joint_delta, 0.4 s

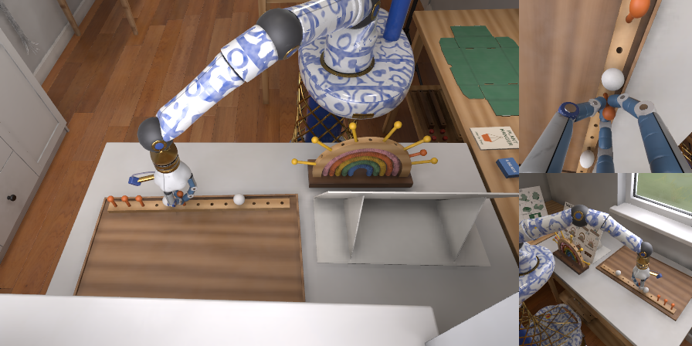R joints 35 71 -31 58 35 59 127, 461 -464 56, 0 -1 -100, -98 22 -1, 3, tips 0 -7 146, 11 6 146, -7 4 146. Torso joints 566. Base. Camera 945 -197 836, -59 -6 -81, -4 100 -4

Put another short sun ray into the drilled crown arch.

R441405477569441538444497t500505498i494497497m507496496 B500500500
